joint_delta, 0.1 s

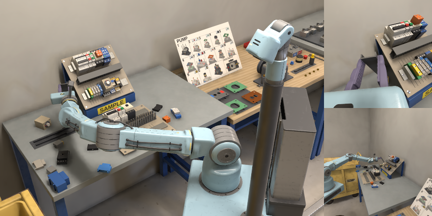R joints -15 81 -67 66 -85 42 -45, 775 -308 204, 38 -89 24, -92 -39 0, 30. Torso joints 528. Base. Camera 60 1122 1089, 16 -82 -55, -98 -18 -3

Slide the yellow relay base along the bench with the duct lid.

R479495500522501504499471 B500500500
